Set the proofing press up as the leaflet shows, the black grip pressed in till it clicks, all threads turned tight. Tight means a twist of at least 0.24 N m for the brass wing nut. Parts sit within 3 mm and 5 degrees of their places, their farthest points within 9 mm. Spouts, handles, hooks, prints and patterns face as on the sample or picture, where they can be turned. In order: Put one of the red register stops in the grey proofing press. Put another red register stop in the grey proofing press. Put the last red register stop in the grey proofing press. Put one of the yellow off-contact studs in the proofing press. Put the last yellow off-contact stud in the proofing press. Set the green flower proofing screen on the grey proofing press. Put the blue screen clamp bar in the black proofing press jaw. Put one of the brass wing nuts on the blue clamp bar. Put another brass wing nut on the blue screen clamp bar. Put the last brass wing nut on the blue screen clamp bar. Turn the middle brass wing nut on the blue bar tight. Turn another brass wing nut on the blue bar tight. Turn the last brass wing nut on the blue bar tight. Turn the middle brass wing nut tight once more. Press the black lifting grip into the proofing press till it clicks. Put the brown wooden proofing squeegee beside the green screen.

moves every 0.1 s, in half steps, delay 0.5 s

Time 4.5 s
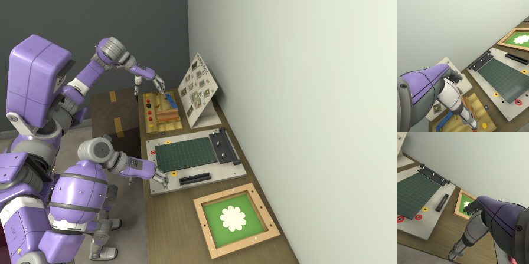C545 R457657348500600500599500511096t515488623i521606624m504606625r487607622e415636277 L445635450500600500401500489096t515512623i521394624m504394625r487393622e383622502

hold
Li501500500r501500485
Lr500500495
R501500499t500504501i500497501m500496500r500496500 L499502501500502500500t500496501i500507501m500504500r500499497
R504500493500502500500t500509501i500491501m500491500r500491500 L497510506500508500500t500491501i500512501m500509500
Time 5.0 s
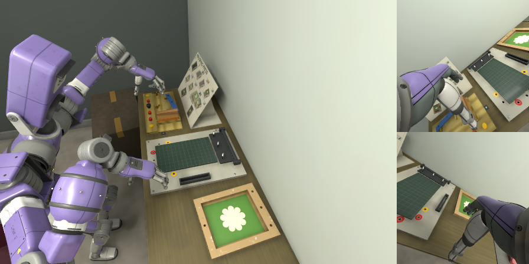C545 R457657348500600500599500511096t515488623i521606624m504606625r487607622e415636277 L445635450500600500401500489096t515512623i523394624m506394625r489459582e383622502

R510500487500506500500t500511501i500489501m500488500r500488500 L496518510500518500500t500489501i500514501m500512500r500500499
R516500482500508500500t500513500i500488500m500488500r500488500 L494528514500526500500t500487500i500512500m500512500
R520500475500510500500t500512500i500489500m500488500r500488500 L491534517500532500500t500488500i500511500m500512500
R524502468500512500500t500512500i500489500m500488500r500488500 L490540518500536500500t500487500i500511500m500512500
R527500465500512500500t500512500i500489500m500488500r500488500 L490540521500538500500t500486500i500511500m500512500
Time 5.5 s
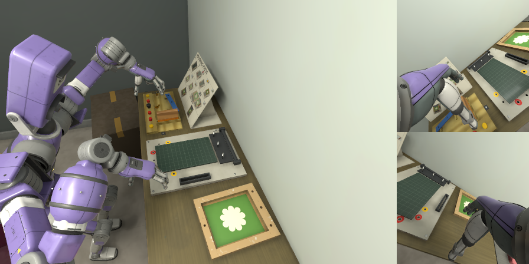C545 R457657348500600500599500511095t515492624i521602625m504602625r488602622e414636277 L445636450500600500400500491093t515508624i523402625m506398625r490460566e382623503

R530500462500514500500t500506500i500496500m500495500r500495500 L490542521500538500500t500488500i500512500m500512500
R531500460500516500500t500504500i500495500m500495500r500495500 L490542521500538500500t500490500i500511500m500512500
R531502460500516500500t500499500i500499500m500499500r500498500 L490540518500536500500t500491500i500506500m500507500
R533502459499516499500t500509499i500494499m500496499 L491540520499538501500t500498500i500503500m500505500
R533502459499514499500t500502500i500498500m500499500 L491540520499538501500t500497500m500503500
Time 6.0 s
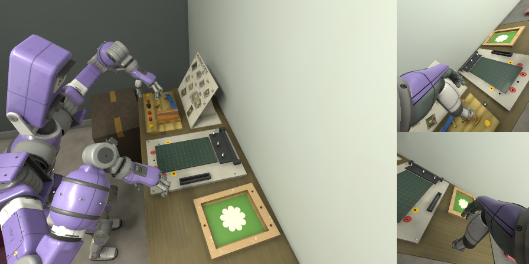C545 R463657341500600500600500501057t515511624i521583626m504583625r488583622e412637275 L443645454500600500402500520055t515489624i524420626m506417625r490460566e372630507

R533500459500516500500t500508499i500495499m500497499 L490542521500538500500i500503499
R531500460500516500500t500497500i500501500m500500501 L490540521500536500500t500501500i500501500
R531500460499516499500 L490540521500538500500t500498500i500501500m500501500
R528502463499514499500 L490540518500538500500i500499500
R526500466500512500500 L490542518500538500500t500498500
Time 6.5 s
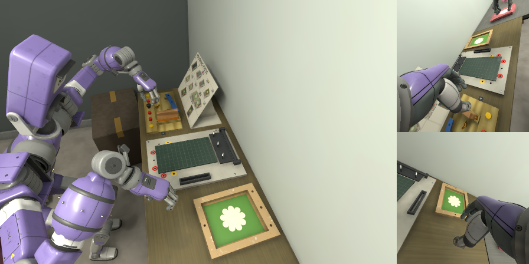C545 R471657330500600500599500487044t515518624i521577625m504578625r488579622e410638274 L440656460500600500415500553033t515478624i524430626m506429625r490460566e363636510

R521500473500510500500e500496500 L490542521500538500500i500499500
R518500479500508500500e500494500 L490542521500538500500
R513500484499506499500 L490540521500538500500
R509500489499504499500 L490540518500538500500
L490540518500538500500
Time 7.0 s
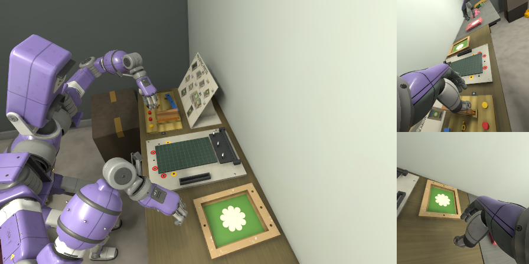C545 R479657321500600500597500474047t515516624i521578625m504578626r488579622e410639274 L438666465500600500437500578030t515476624i524431625m506431625r490460566e359638510

L491542520501538499500
L491540520501538499500
R500500500 L491540520500538500500
L491538517501536501500e518502499
L493538516501530501500
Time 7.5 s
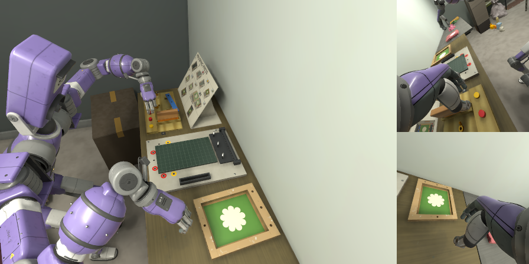C545 R482657317500600500595500470047t515516624i521578625m504578626r488579622e410638274 L435677470500600499467501594030t515476624i524431625m506431625r490460566e360640510

L496534510501518499500
L496532507500510500500
hold
hold
L500500500
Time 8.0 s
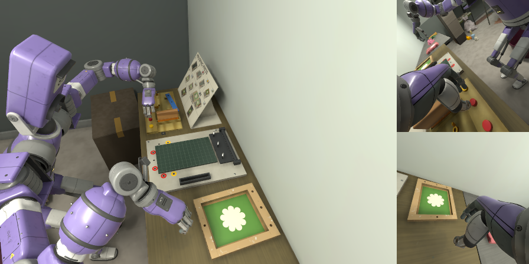C545 R482657317500600500595500470047t515516624i521578625m504578626r488579622e410638274 L433687475500600500499500600030t515476624i524431625m506431625r490460566e364642509

hold
hold
L501510501
L501522501501500501500
L501526501
L500522500
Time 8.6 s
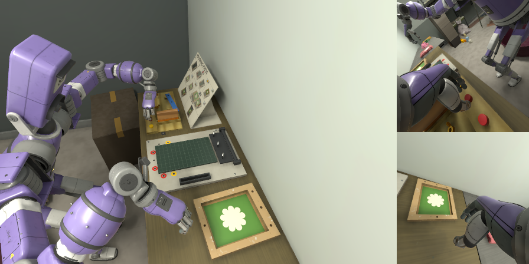C545 R482657317500600500595500470047t515516624i521578625m504578626r488579622e410638274 L432691476500600500503500600030t515476624i524431625m506431625r490460566e365642509

L500512500
hold
hold
Lt500497500i500503500m501503500
Lt500495500i500505500m501505500
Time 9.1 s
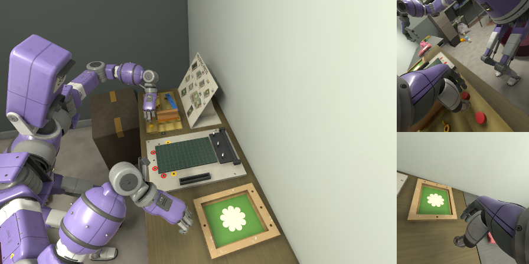C545 R482657317500600500595500470047t515516624i521578625m504578626r488579622e410638274 L432696476500600500503500600030t515476624i524431625m506431625r490460566e365643509

Lt500495500i500505500m500505500
Lt500495500i500505500m500505500
Lt500496500i500505500m500505500
Lt500496500i500505500m500505500
Lt500496500i500505500m500505500
Lt499500500i500506500m500501500
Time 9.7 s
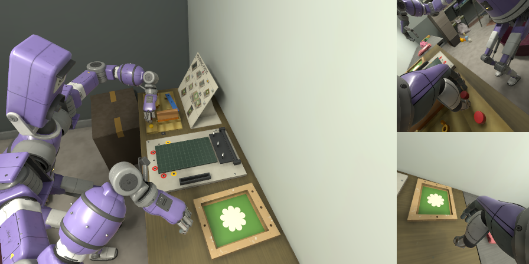C545 R482657317500600500595500470047t515516624i521578625m504578626r488579622e410638274 L433696476500600500503500600022t515472624i524435625m507435625r490460566e365643509

Lt500494498i499502499m500503498
Lt501489496i499504498m499505497r500500497
Lt502484495i499505497m499507497
Lr500500497
Li499507498r500500497
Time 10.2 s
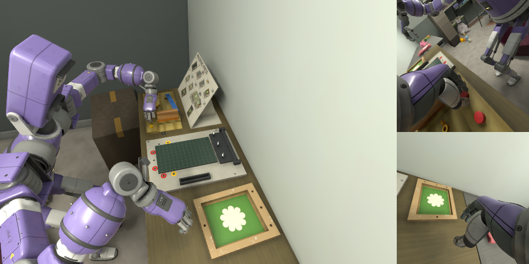C545 R482657317500600500595500470047t515516624i521578625m504578626r488579622e410638274 L433696476500600500503500600014t515469625i524441626m507440626r490460566e365643509

Lm500507497r500500497
Lt501487496r500500497
L500498500
L499480496i498507497r500499497
L500460489500498500500
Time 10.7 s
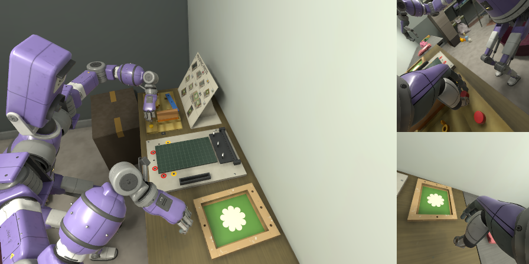C545 R482657317500600500595500470047t515516624i521578625m504578626r488579622e410638274 L433696476500600500503500600011t515466624i524440625m506441625r490460562e365643509

L503454469500486500500
L503456449500474500500r500499499
L502458431500464500500
L502458422500462500500
L504462417499460499500r500499499
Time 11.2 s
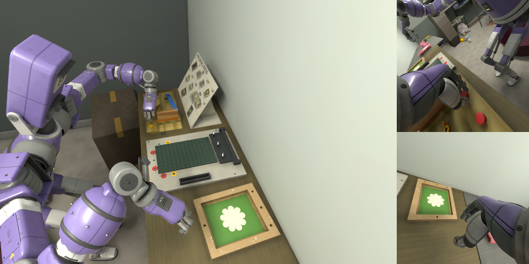C545 R482657317500600500595500470047t515516624i521578625m504578626r488579622e410638274 L432692475500600500503500600011t515467624i524441625m506441625r490459558e365643509

L507466417499460499500
L510474419499460499500e520488497
L516480417500460500500
L520490418500460500500
L524498417497458500500
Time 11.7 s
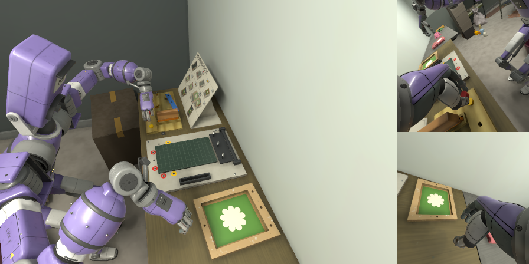C545 R482657317500600500595500470047t515516624i521578625m504578626r488579622e410638274 L433681457500600501473499596011t515467624i524440625m506441625r490458557e363641510

L527506419497458500500
L531512418499460499500
L534518415500460500500
L536520417500460500500e595494451
L536520417499458499500
